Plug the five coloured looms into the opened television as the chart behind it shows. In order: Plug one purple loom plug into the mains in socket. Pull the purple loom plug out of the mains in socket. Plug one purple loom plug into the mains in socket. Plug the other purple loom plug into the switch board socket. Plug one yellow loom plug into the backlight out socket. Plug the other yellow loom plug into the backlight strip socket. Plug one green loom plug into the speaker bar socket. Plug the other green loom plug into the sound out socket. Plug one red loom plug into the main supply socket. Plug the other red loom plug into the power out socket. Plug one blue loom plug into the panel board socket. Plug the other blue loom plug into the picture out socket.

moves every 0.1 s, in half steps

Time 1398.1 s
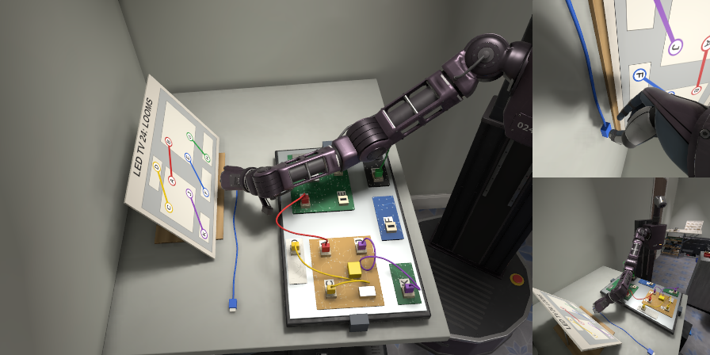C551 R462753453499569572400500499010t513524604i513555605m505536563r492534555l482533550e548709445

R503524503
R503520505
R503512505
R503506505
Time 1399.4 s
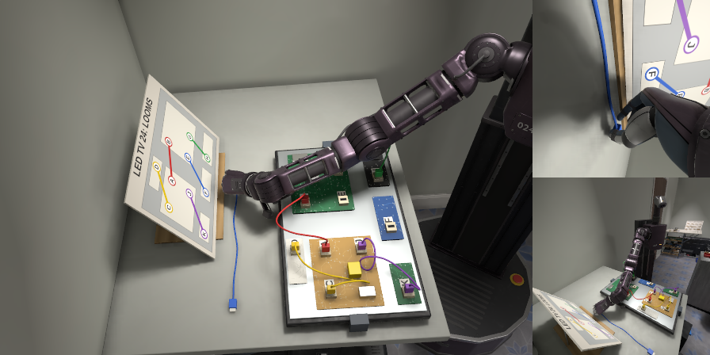C551 R462758454499569572400499499007t513525604i513554605m505536563r492534555l482533550e548708445

hold
Rt500503500i500496500
Rt500503500i501496500
Rt500503500i501496500
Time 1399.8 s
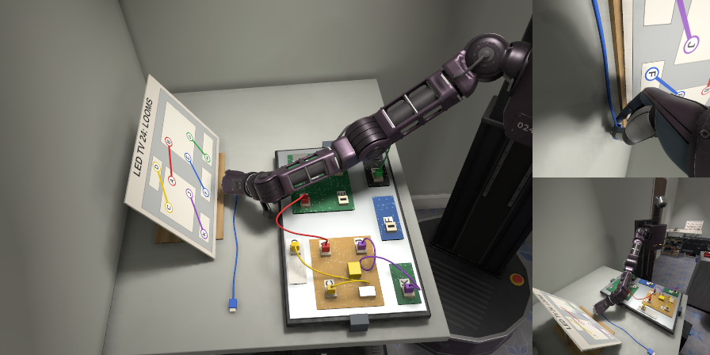C551 R462758454499569572400499499001t513529604i513549605m505536563r492534555l482533550e547708445

Rt500503500i501496500
Rt500503500i500495500
Rt500503500i500495500
Rt500504500i501495499
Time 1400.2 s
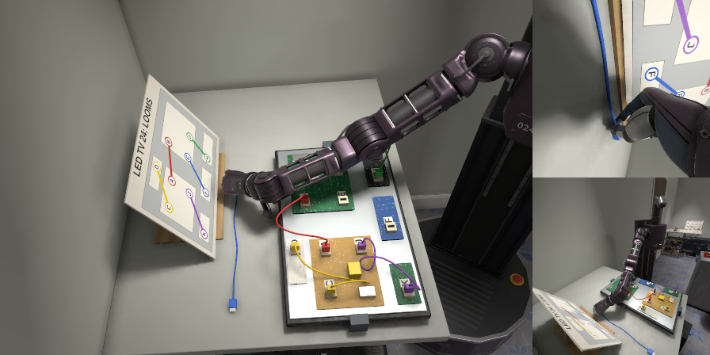C551 R462758454499569572400499499000t513531605i514545606m505536563r492534555l482533550e547708445

Ri501494499
Rt500505500i501494498
Rt500505500
Ri501496499
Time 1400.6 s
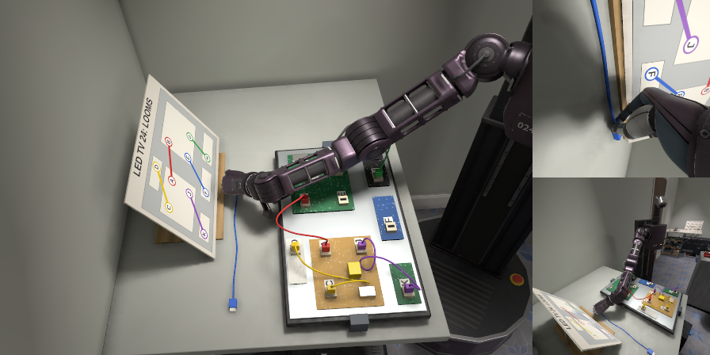C551 R462758454499569572400499499000t513534605i513547606m505536563r492534555l482533550e547708445

Rt501507497i502490497m500500499l500500499
Rt501510496i502486495m500500497r500500497l500500498
hold
Rm500500497l501500498
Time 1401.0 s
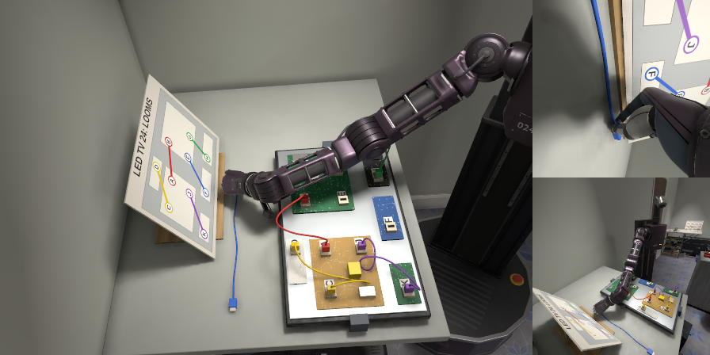C551 R462758454499569572400499499000t513533605i513546606m505536560r492534553l482533548e547708445

Rm500500497r500500498l501500498
Rr500500498
R504496499m500500497r500500498l500500498
Rr500500498l500500498
R502496501m500500497r500500498
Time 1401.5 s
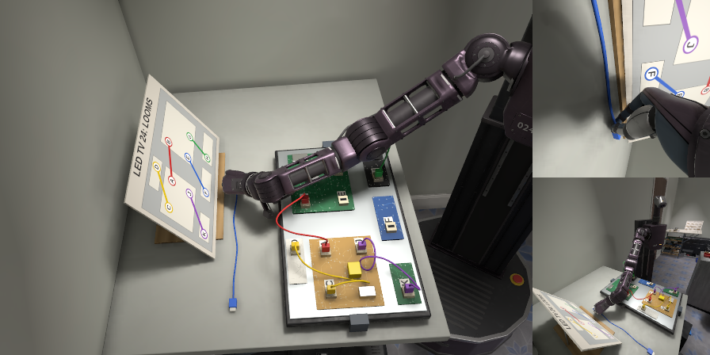C551 R462757454499569572400499499000t513533605i513546606m505536556r492534550l482533546e548708445

R502496501l500501498
Rt501512496i503486495r499501498
Rm500501498
Rl500501499
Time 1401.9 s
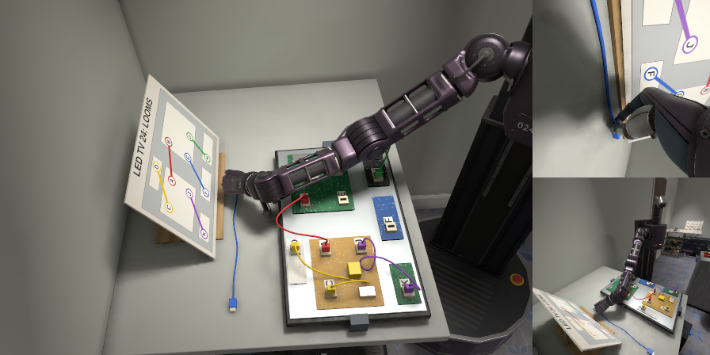C551 R462757454499569572400499499000t514533605i516546606m505537554r492534548l482534544e548708445

R502498499t499514495i500485494r500501499
Rt499516494i500483493l500501499
Rt500514495i501485494r500501499
Rt501511496i503487495
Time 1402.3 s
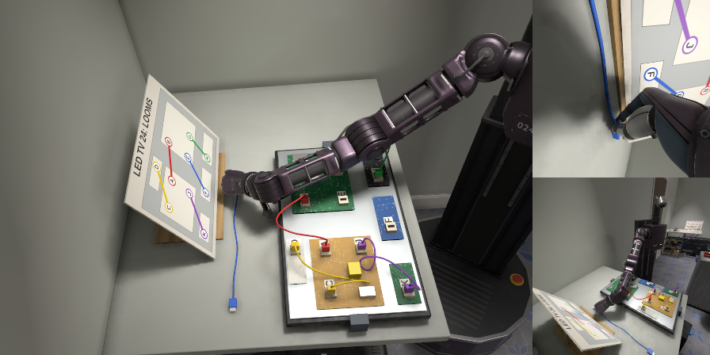C551 R462757454499569572400499499000t513533605i515546606m505537553r492535547l482535543e548708445

Ri501487495
Rt498512496i498486495
Rt499513495i500485494
R504498501t500511497i502487496
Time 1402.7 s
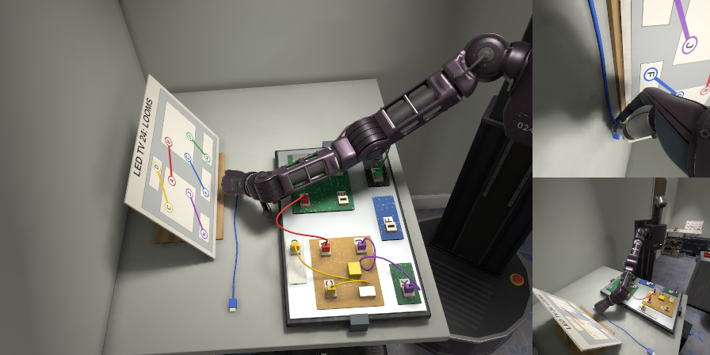C551 R462757454499569572400499499000t513533605i514545606m505537553r492536547l482535543e548708445

hold
Rt499512496i500486495
Ri502487495
Rt501511496
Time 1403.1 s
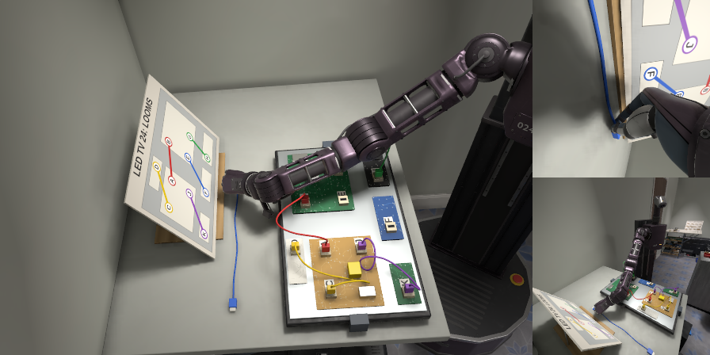C551 R462757454499569572400499499000t513533605i514545606m505537553r492536547l482535543e548708445

hold
hold
hold
hold
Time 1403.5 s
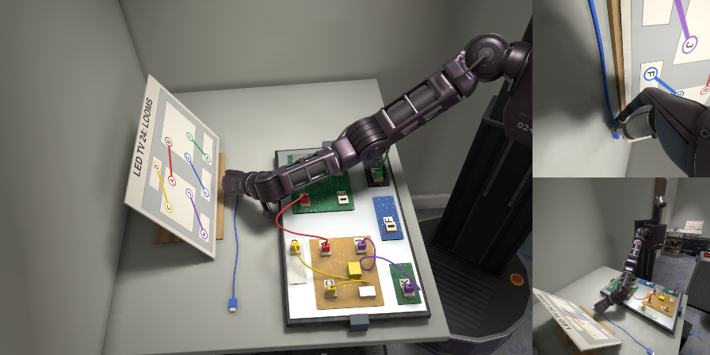C551 R462757454499569572400499499000t513533605i514546606m505537553r492536547l482535543e548708445

Rt500513496i502485495
hold
Rt501513495
Rr500501500
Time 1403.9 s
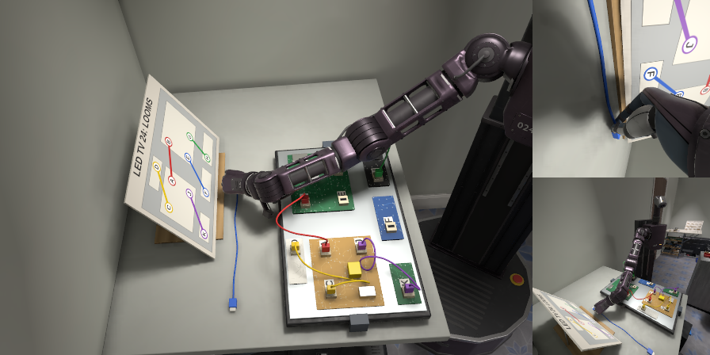C551 R462757454499569572400499499000t513533605i513546606m505537553r492536547l482535543e548708445

R502496501
hold
hold
R504496499
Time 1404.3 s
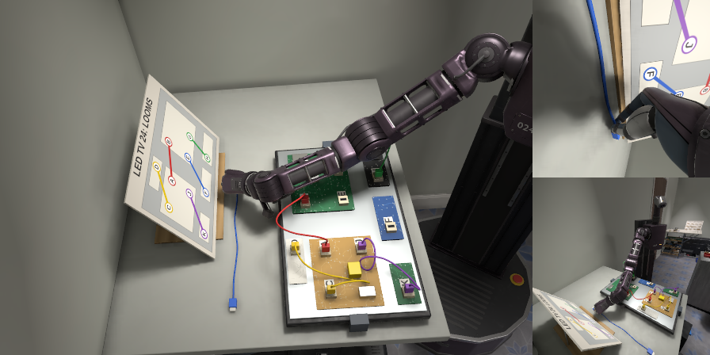C551 R462757454499569572400499499000t513533605i514545606m505537553r492536547l482535543e548708445

hold
hold
hold
R504500501501500504500t501512496i502488495
R504500501500500508500t500504498i501496498m500499504r500500502l500500502
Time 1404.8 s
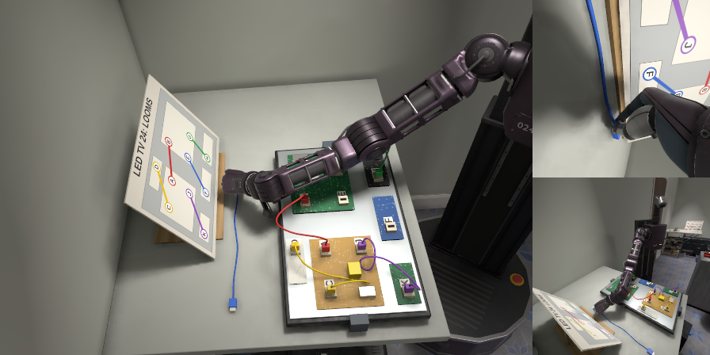C551 R462757454498569572400498499000t513533605i514545606m505537553r492536547l482535543e548709445

R504502501501500511500t500495499i500505499m500501506r500497505l501497504
R501500502501500511500t500492500i499507499m500499509r500497506l500498504
R502500501t500491500i499508499m500500506r500498506
R502500501501500504500i499506500m500499503
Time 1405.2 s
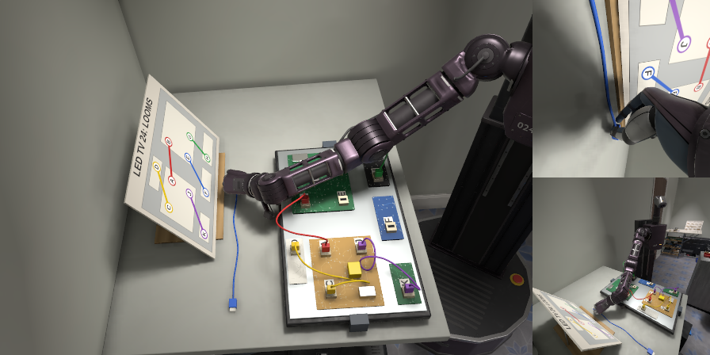C551 R462757454494568573400492499005t513527604i513551605m505537561r492533553l482533547e550711446

Rt500498500m500500501l501500501
R504498501i500500501r500500501l501500501
Rl500500501
Rl500500501
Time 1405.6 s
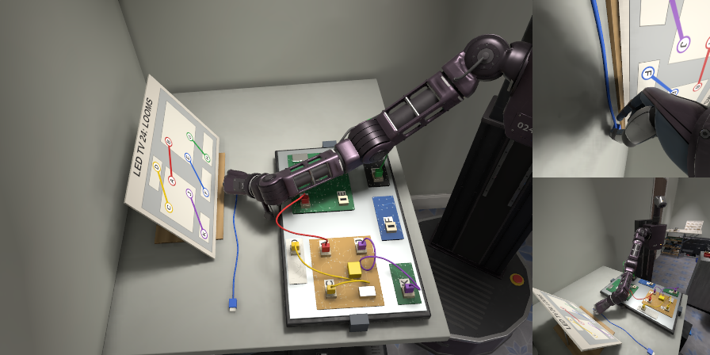C551 R462757454493568573400491499007t512525604i513554606m505537562r492533555l482533548e550712447

Rl500500502
Rt501499500
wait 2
Rt501504500i501493499
Rt500504500
hold
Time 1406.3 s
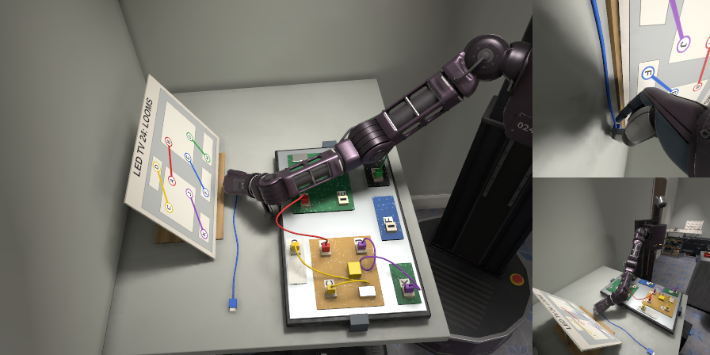C551 R462757455493568573400491499003t513527604i514549605m505537562r492533555l482533550e550712447

Rt500504500i500496500
Rt500504500i500497500
Ri500496500
Rt500504500i500496500
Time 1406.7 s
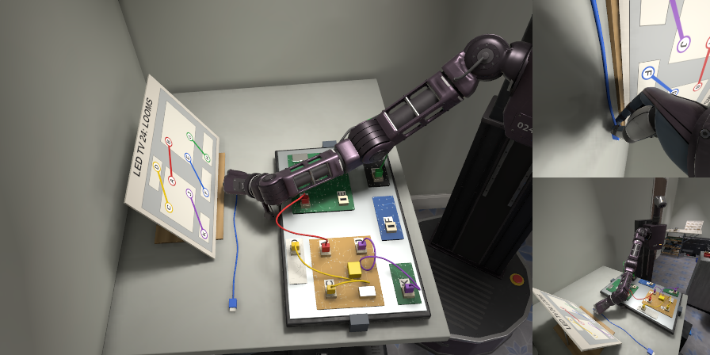C551 R462757455493568573400491499000t513531604i514545605m505537562r492533555l482533550e550712447

Rt500505500i501496499
Rt500506500i501495499
Rt500507500
Rt500508499i501494498
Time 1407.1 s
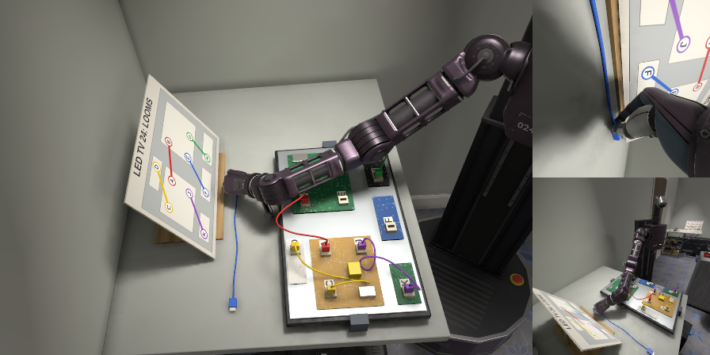C551 R462757454493568573400491499000t512533606i514546606m505537562r492533555l482533550e550712447

hold
Rt501512496i502487496m500500499r500500499l500500499
Rt502519493i504480492m500500497r500500497l500500498
Rt502522492i504477490l501500498
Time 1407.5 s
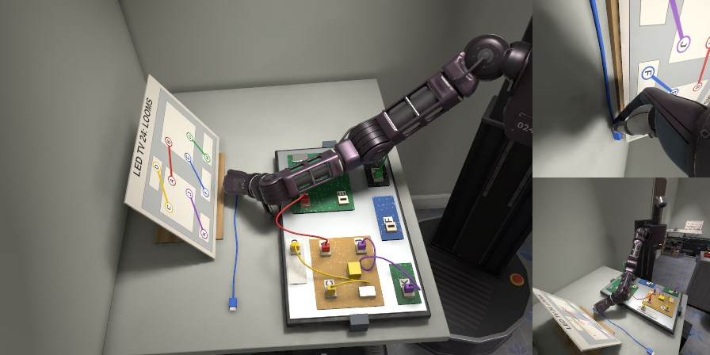C551 R462757455493568573400491499000t512534606i513546606m505537561r492533554l482533549e550712447

Rm500500497l501500498
Rt502522491i504477490m500500497r500500498l501501498
Rt502522491r500500498
Rm500500497r500500498l500500498
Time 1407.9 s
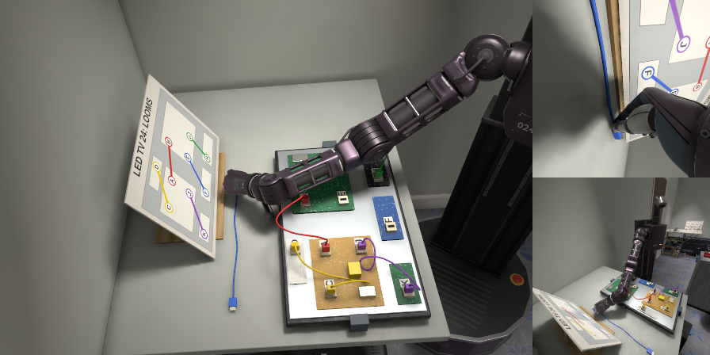C551 R462757455493568573400491499000t513534606i514546606m505537558r492533551l483534547e550712447

Rt502523490i504476489r500500498l500500498
Rm500500497r500500498
Rr500500498l500500498
R502496501m500500498r500501498
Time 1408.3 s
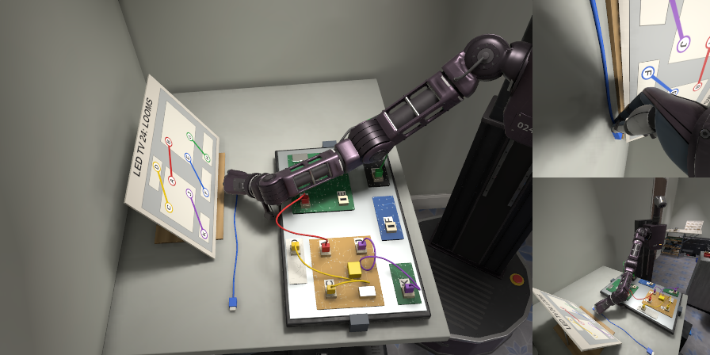C551 R462757455493568573400491499000t512534606i514545606m505537554r492533549l482534545e550712447

R502494501t502524491m500501498l500501499
R502490501l500501499
R504488501r500501499
R504484499l500501499
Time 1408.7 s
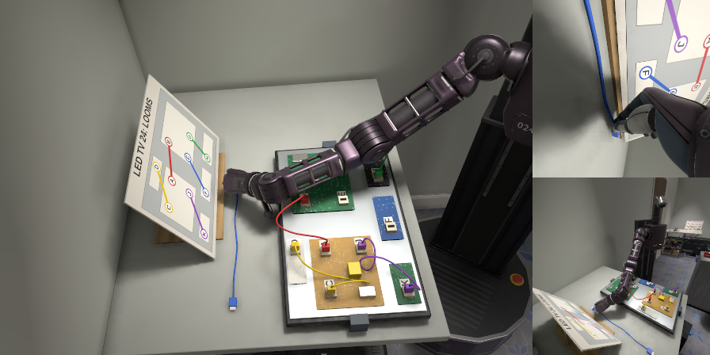C551 R462756455493568573400491499000t512534606i514546606m505538553r492534548l482535543e550712447

R504482499
R502484501r499501500
R502488501
R502492501
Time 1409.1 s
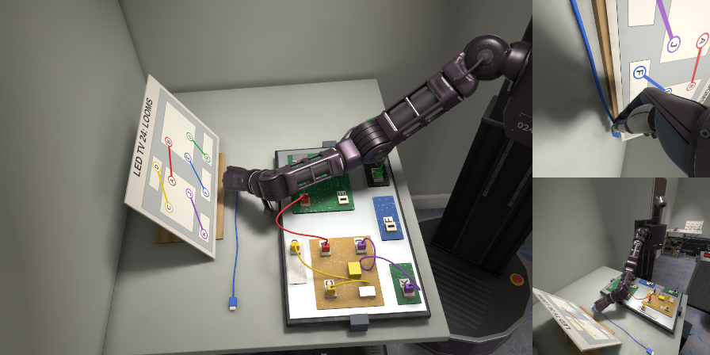C551 R462753455493568573400491499000t512535606i514546606m505538553r491535547l482535543e551713447

hold
hold
hold
R502492501
R502482501e499484502
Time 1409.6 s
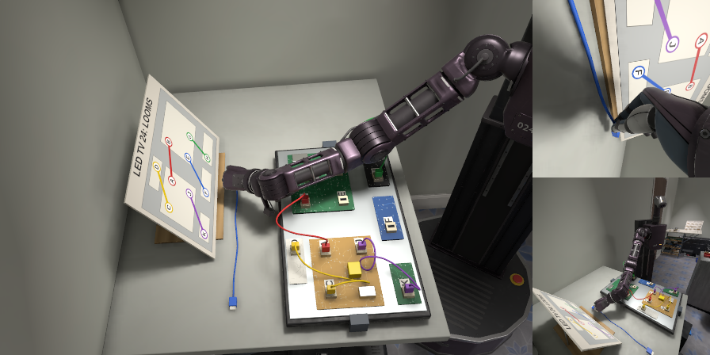C551 R462753455493568573400491499000t512535606i514546606m505538553r491536547l482535543e551713448

R504472501e499472502
R504464499e498460501
R504456499e499458502
R502446501e499456502
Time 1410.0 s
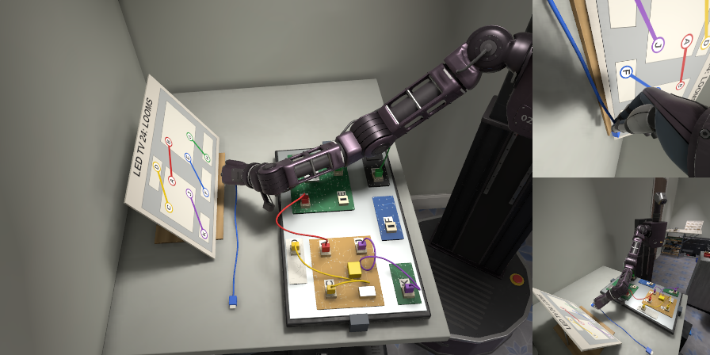C551 R462746454493568573400491499000t512535606i514546606m505538553r491536547l482535543e551707448

R502444501e500456500
R502450501e500456500
R502454501e500456500
R504456501e499458502
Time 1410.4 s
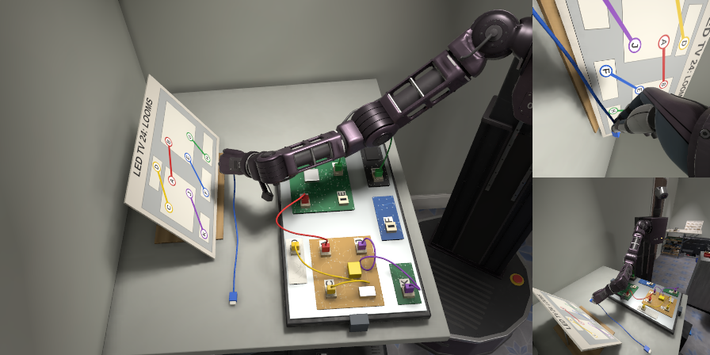C551 R462736455493568573400491499000t512535606i514546606m505538553r491536547l482535543e551698448

R504458499e500456500
R504456501e500454500
R502454501e498452499
R502454501e498454499
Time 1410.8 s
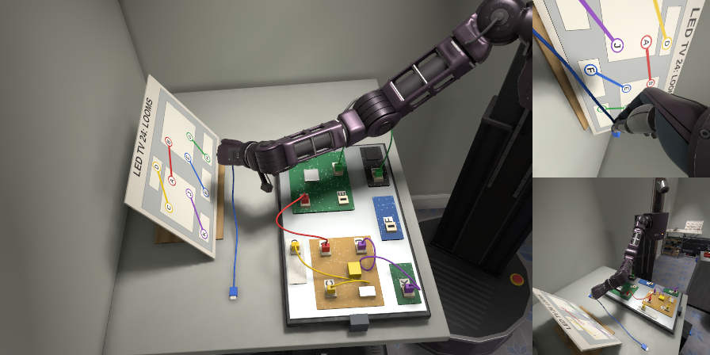C551 R462727455493568573400491499000t512535606i514546606m505538553r491536547l482535543e551689448

R502454499e498456499
R504456499e500458500
R504454501e499456502
R504456501e498454501
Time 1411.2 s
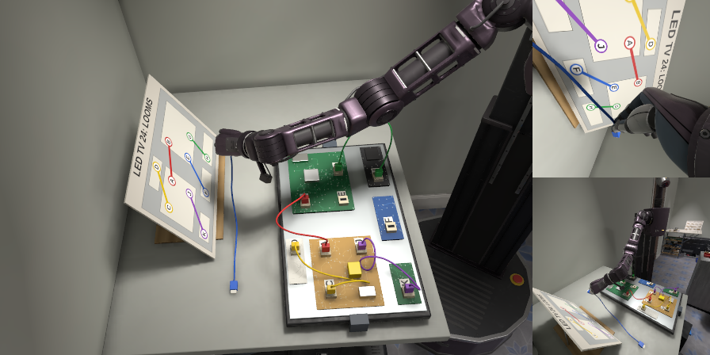C551 R462718455493568573400491499000t512535606i514546606m505538553r491536547l482535543e551680448

R502456501e498454499
R502456501e498454499
R502456499e498454499
R504454499e500456500
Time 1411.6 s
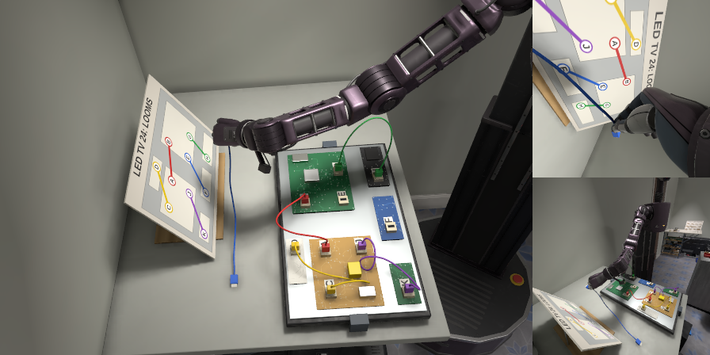C551 R462709455493568573400491499000t512535606i514546606m505538553r491536547l482535543e551671448

R504454501e500456500
R504456501e499456502
R504456501e498456501
R502456501e498454499
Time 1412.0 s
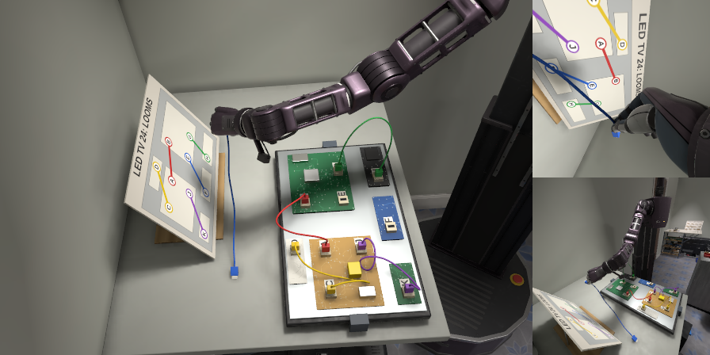C551 R462700455493568573400491499000t512535606i514546606m505538553r491536547l482535543e551662448

R502462499e499454498
R504472499e497458497
R504482499e498472499
hold
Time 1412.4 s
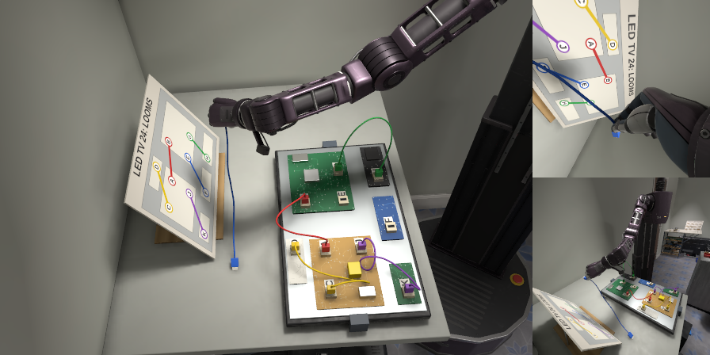C551 R462694455493568573400491499000t512535606i514546606m505538553r491536547l482535543e551654448

hold
hold
hold
R504496501499500504500
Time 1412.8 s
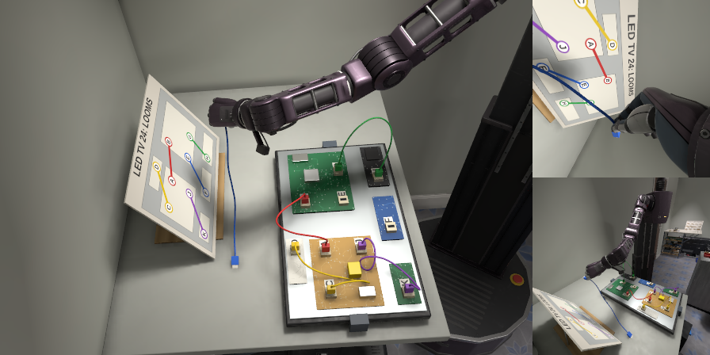C551 R462694455493568573400491499000t512535606i514546606m505538553r491536547l482535543e551655448

R504494501498500508500
R506490500497498511500
R508484500495496517500
R508482500492496525500
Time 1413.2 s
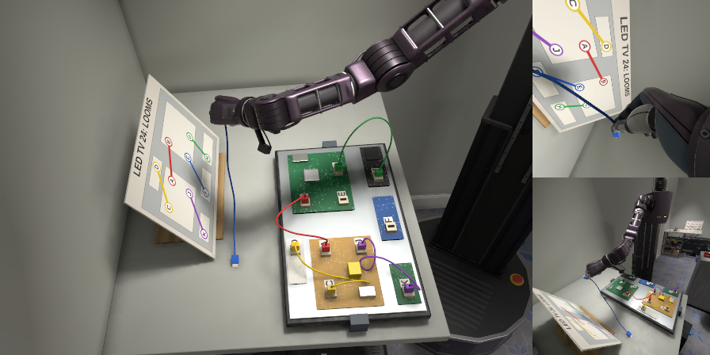C551 R462693454487569571401483498000t512535606i514546606m505538553r491536547l482535543e554659450

R510478501492494533500
R513474500488492538500
R512472502488490540500
R512472502485486542500
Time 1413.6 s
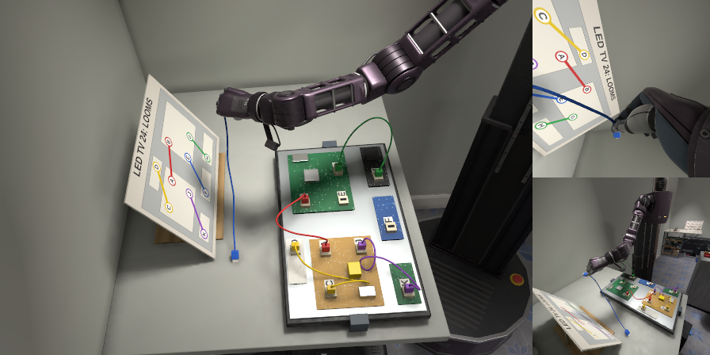C551 R463688454466569564409459495000t512535606i514546606m505538553r491536547l482535543e561667458

R512472502485484543500
R512470502483480541500
R512470502484478539500
R511470503485474537500
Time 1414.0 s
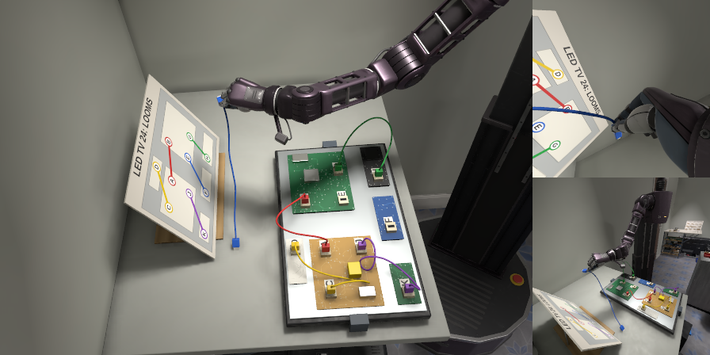C551 R464682454439561550426434490000t512535606i514546606m505538553r491536547l482535543e569672468

R510472503483472535500
R509470505484468531500
R509468505483466528500
R509468505485462523500
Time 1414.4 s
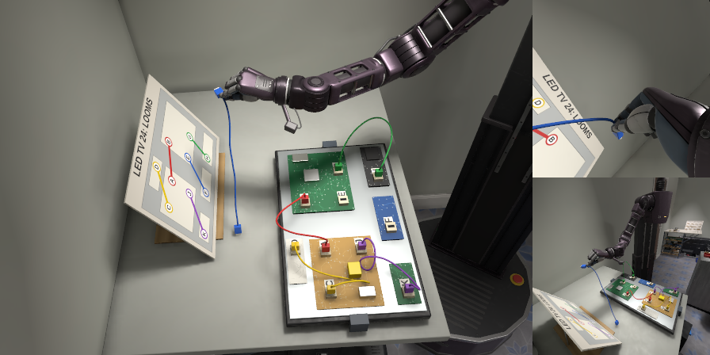C551 R465676454418550527445418485000t512535606i514546606m505538553r491536547l482535543e574673479

R507468506485460521500
R507466506487458515500
R507466506487456509500
R507464506489456503500
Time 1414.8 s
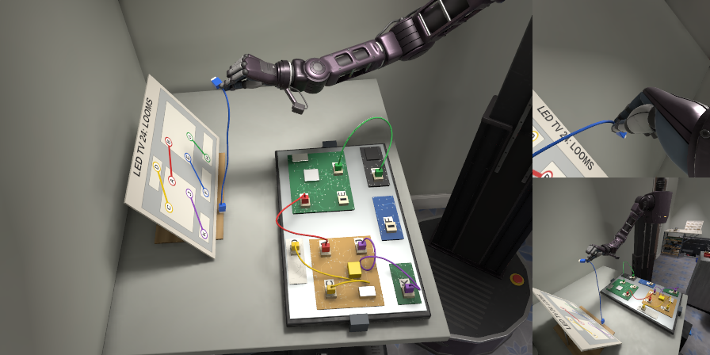C551 R466669455409542497460411479000t512535606i514546606m505538553r491536547l482535543e575669491

R508464507490456497500
R511462505493458489500
R511460503495458482500
R515462500497464476500
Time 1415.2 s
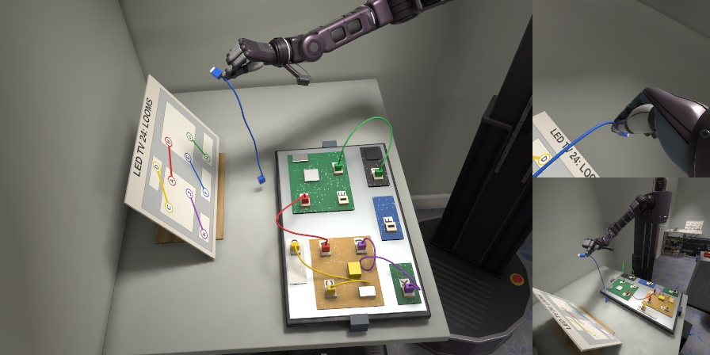C551 R468662456418547468461412471000t512535606i514546606m505538553r491536547l482535543e570653509

R517460499497468470500
R518462497498476464500
R519464493502482459500
R523468494503492457500
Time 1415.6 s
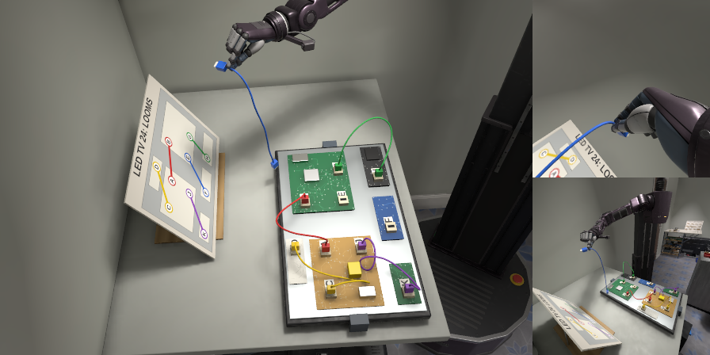C551 R472655456439565454447424463000t512535606i514546606m505538553r491536547l482535543e565631520

R525474493503500457500
R529478494501508456500
R531486495501514456500
R534492498498518460500
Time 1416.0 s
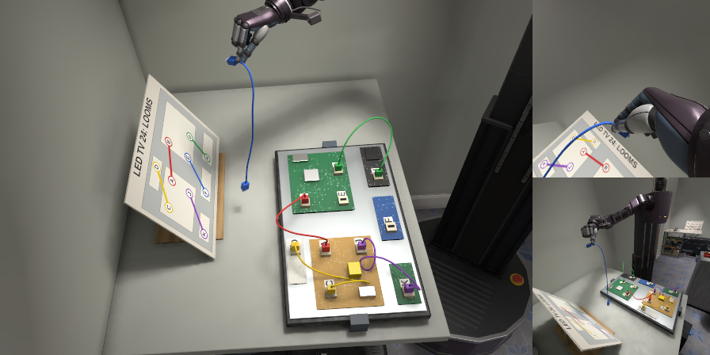C551 R477651455460581457425444465000t513535606i514546606m505538553r491536547l482535543e568640518

R540494498493518462500
R549498496488514465500
R558500495485508468500
R566502495482504470500
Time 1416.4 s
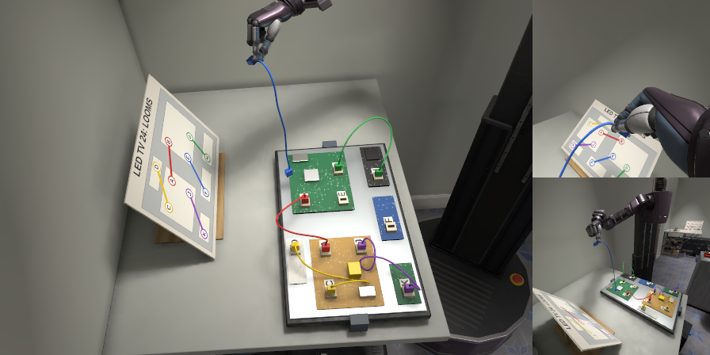C551 R487651455476585454410462477000t512535606i514546606m505538553r491536547l482535543e571642518

R570502496482500470500e532506518
R572502497483496468500e532502518
R570500496483494466500e528498517
R566500497488496463500
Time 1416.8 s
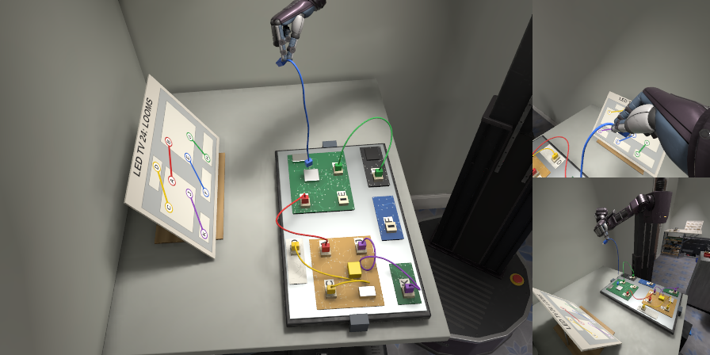C551 R502651454496582443404481480000t513535606i514546606m505538553r491536547l482535543e578643522

R559500499493498460500
R549500498500500460500
R539500497505502464500
R528498496505504470500
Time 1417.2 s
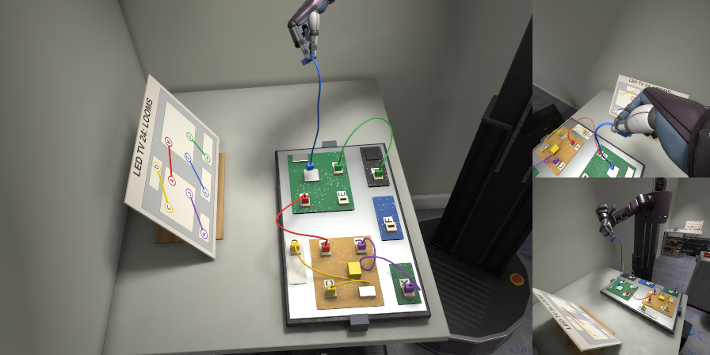C551 R513651455518579442402507480000t513535606i514546606m505538553r491536547l482535543e578640524

R522498496505504476500
R515498498505502485500e492480506
R511500499503500490500e496480507
Re498488506
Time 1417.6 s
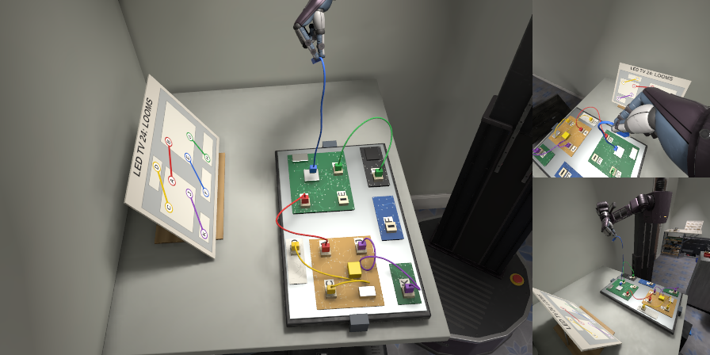C551 R517651455527578444404520483000t513535606i514546606m505538553r491536547l482535543e577636525

hold
hold
R501498496
hold
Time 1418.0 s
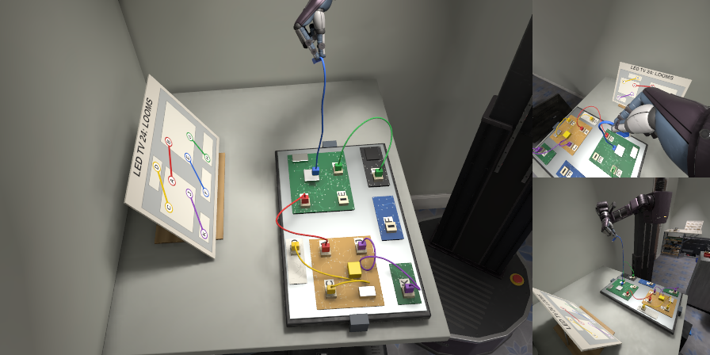C551 R517651455527578443404521482000t513535606i514546606m505538553r491536547l482535543e577635526

hold
hold
hold
R501500496
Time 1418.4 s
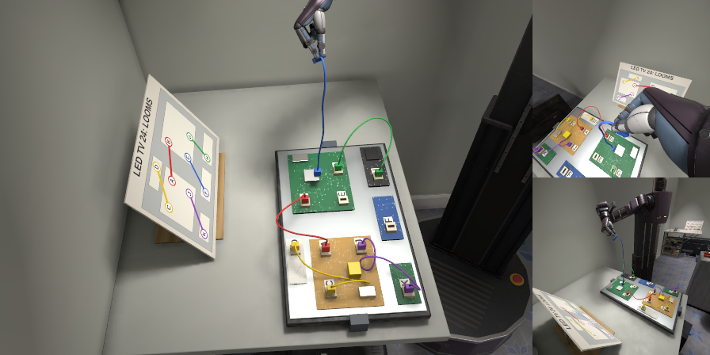C551 R517651455527578444404520482000t513535606i514546606m505538553r491536547l482535543e577635525

R499502496
hold
R499500496
hold
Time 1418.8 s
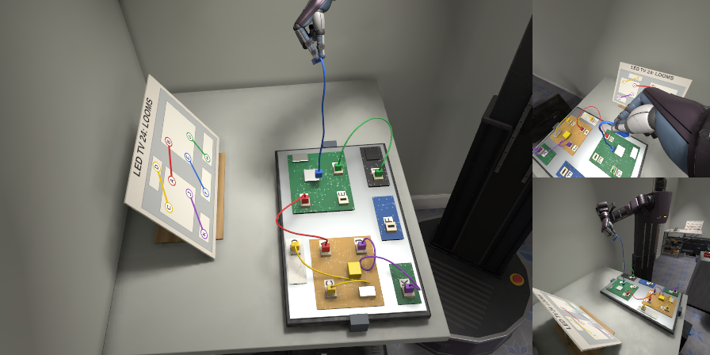C551 R517651455527578443404520482000t513535606i514546606m505538553r491536547l482535543e576635525

hold
hold
hold
hold
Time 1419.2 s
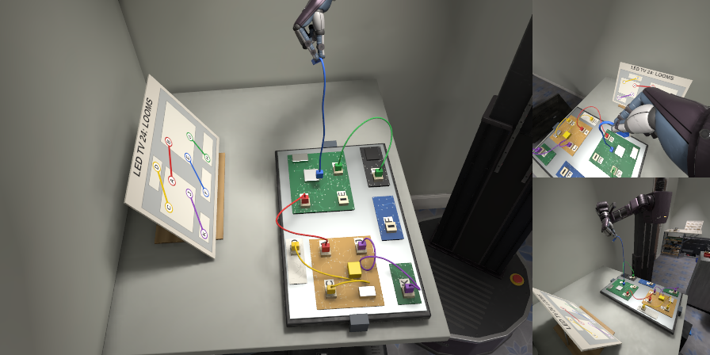C551 R517651455527578443404520482000t513535606i514546606m505538553r491536547l482535543e576635525

hold
hold
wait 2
R501502496
R497506495
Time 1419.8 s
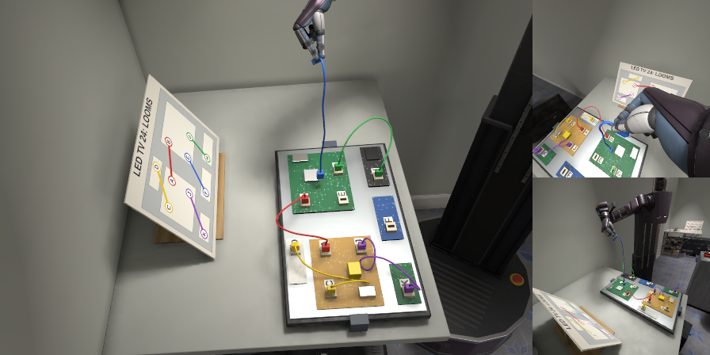C551 R517651455527578443404520482000t513535606i514546606m505538553r491536547l482535543e576635525

R493514496498500501500
R489522495497502503500
R494528492495502503500
R501532490494502505500e513528491
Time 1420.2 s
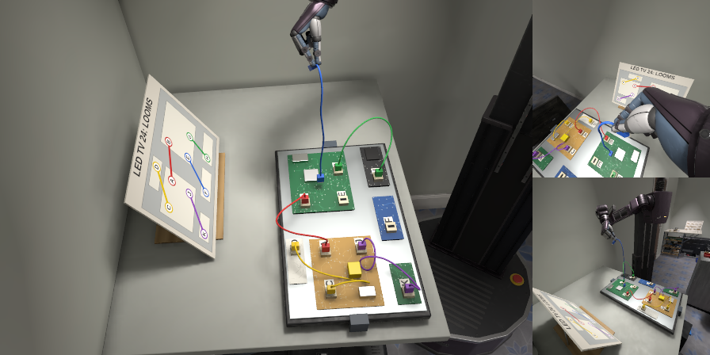C551 R515656454525577442403519483000t513535606i514546606m505538553r491536547l482535543e577637525

R515530486493504504500e525546487
R530528482492506506500e536548490
R547528477492506506500e549542496
R561530472494506507500
